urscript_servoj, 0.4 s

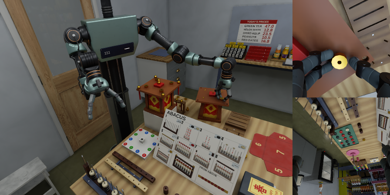R joints 19 0 127 0 -111 -90, 541 -238 398, 56 0 -83, 0 100 0, 126, tips 0 -75 146, 12 74 147, -12 74 147. L joints 42 28 45 21 -91 154, 580 507 198, 0 0 -100, 99 -11 0, 25, tips 0 21 145, 12 -21 146, -12 -21 146. Torso joints 935. Base. Camera 1142 -350 795, -76 39 -52, 50 86 -8
servoj([0.3265, 0.0072, 2.2111, 0.0057, -1.9356, -1.5661]) # right
rq_move(0) # right
set_thumb([0.000, -0.075, 0.146]) # right
set_index([0.012, 0.074, 0.147]) # right
set_middle([-0.012, 0.074, 0.147]) # right
servoj([0.7390, 0.4968, 0.7893, 0.3615, -1.5867, 2.6935]) # left
rq_move(205) # left
set_thumb([0.000, 0.021, 0.145]) # left
set_index([0.012, -0.021, 0.146]) # left
set_middle([-0.012, -0.021, 0.146]) # left
set_torso([0.935])
set_base([0.000, 0.000, 0.0000])

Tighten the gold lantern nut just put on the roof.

servoj([0.7408, 0.4976, 0.7836, 0.3615, -1.5846, 2.9175]) # left
rq_move(225) # left
set_thumb([0.000, 0.016, 0.145]) # left
set_index([0.012, -0.016, 0.146]) # left
set_middle([-0.012, -0.016, 0.146]) # left
set_base([0.000, 0.000, 0.0004])
